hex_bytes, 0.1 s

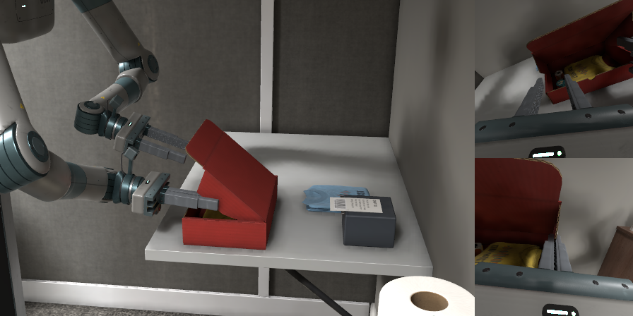R -53 534 1227, 98 10 -18, -18 5 -98, 2. L -136 499 1472, 94 31 -13, -21 23 -95, 48. Base. Camera 634, 0 33 94, 100 0 0

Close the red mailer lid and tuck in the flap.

800800800800800800F7F84C8247F77E57798999F4800800800
